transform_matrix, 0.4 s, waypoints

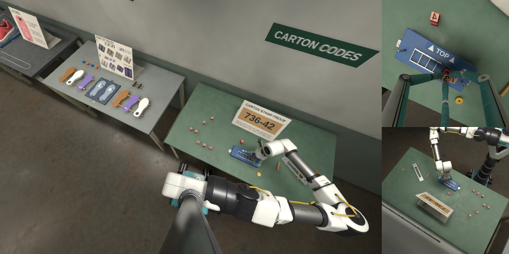R 320 -393 76, 0 -1 -100, -20 -98 1, 17, tips 0 -13 198, 14 8 199, -14 8 199. Base. Camera 37 3 1121, 37 10 -92, 24 -97 -1
matrix: 0.979 -0.202 -0.003 0.320 -0.202 -0.979 -0.011 -0.393 -0.001 0.011 -1.000 0.076; gripper: 0.017; thumb: 0.000 -0.013 0.198; index: 0.014 0.008 0.199; middle: -0.014 0.008 0.199
base: 0.000 0.000 0.000

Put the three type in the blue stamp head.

matrix: 0.982 -0.190 -0.015 0.322 -0.190 -0.981 -0.047 -0.391 -0.006 0.049 -0.999 0.059; gripper: 0.002; thumb: 0.000 -0.012 0.198; index: -0.002 0.006 0.194; middle: 0.001 0.006 0.194
